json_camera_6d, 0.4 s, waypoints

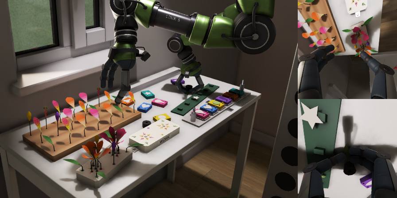R 175 -28 1499, -6 90 44, -97 -16 19, 7, tips 0 -12 129, 12 12 132, -12 12 131. L -102 -24 949, -31 84 45, 46 55 -70, 64, tips 0 41 146, 12 -40 147, -12 -40 147. Base. Camera 608, 4 -90 -43
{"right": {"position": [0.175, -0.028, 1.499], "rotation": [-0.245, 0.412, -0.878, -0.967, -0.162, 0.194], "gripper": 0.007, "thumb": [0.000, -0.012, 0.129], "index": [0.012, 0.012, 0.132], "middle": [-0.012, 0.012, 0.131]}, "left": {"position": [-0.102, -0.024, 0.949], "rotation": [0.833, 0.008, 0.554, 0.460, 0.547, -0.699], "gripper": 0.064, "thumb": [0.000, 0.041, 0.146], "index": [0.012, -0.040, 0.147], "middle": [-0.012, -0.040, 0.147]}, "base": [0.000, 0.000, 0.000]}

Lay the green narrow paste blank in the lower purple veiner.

{"right": {"position": [0.176, -0.033, 1.496], "rotation": [-0.245, 0.411, -0.878, -0.967, -0.163, 0.194], "gripper": 0.000, "thumb": [0.000, -0.010, 0.128], "index": [0.012, 0.008, 0.129], "middle": [-0.012, 0.009, 0.130]}, "left": {"position": [-0.102, -0.024, 0.949], "rotation": [0.833, 0.008, 0.554, 0.460, 0.547, -0.699], "gripper": 0.064, "thumb": [0.000, 0.041, 0.146], "index": [0.012, -0.039, 0.147], "middle": [-0.012, -0.040, 0.147]}, "base": [0.000, 0.000, 0.000]}
